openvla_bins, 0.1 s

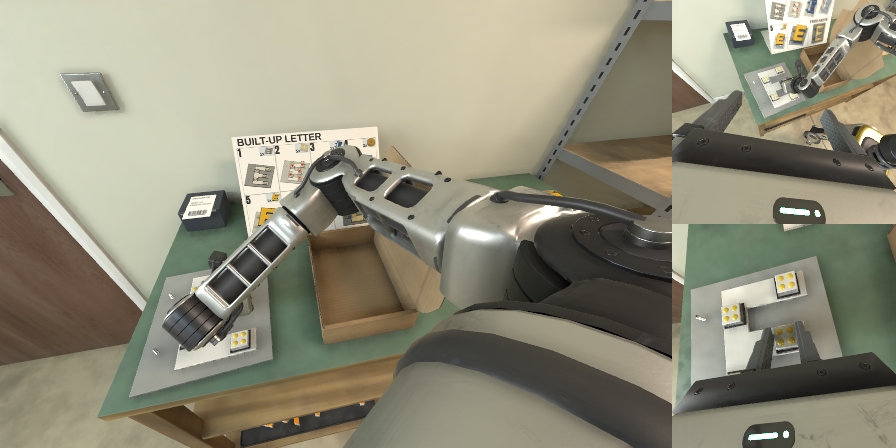R -230 164 549, -17 15 97, 97 -17 20, 31. L -360 55 98, 27 2 96, 93 23 -27, 110. Base. Head -44 40. Camera 525, 0 -76 -65

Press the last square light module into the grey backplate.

128 129 129 128 128 128 0 128 128 128 128 128 128 255 128 128 128 128 128
